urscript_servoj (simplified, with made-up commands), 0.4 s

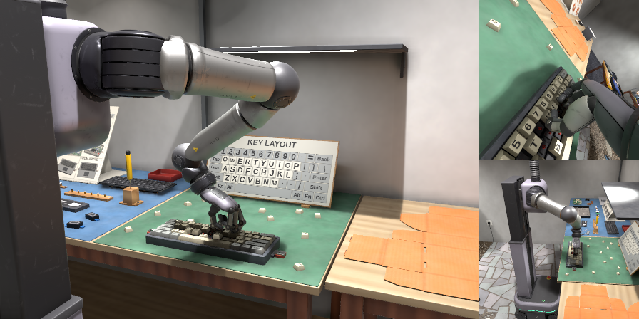R joints 84 39 52 116 62 93 -3, 351 -183 28, 0 0 -100, -1 -100 0, 10, tips 14 23 91, 14 55 92, 6 36 60, -8 34 54. Torso joints 806. Base. Camera -497 -587 421, 89 39 -22, 40 -92 -1
servoj([1.4709, 0.6834, 0.9079, 2.0240, 1.0900, 1.6190, -0.0477])
rq_move(223)
set_thumb([0.014, 0.023, 0.091])
set_index([0.014, 0.055, 0.092])
set_middle([0.006, 0.036, 0.060])
set_ring([-0.008, 0.034, 0.054])
set_torso([0.806])
set_base([0.000, 0.000, 0.0000])

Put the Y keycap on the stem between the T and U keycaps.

servoj([1.4961, 0.6964, 0.9056, 2.0393, 1.0893, 1.6227, -0.0761])
rq_move(215)
set_thumb([0.014, 0.021, 0.091])
set_index([0.014, 0.057, 0.092])
set_middle([0.005, 0.036, 0.062])
set_ring([-0.008, 0.034, 0.055])
set_base([0.000, 0.000, 0.0001])
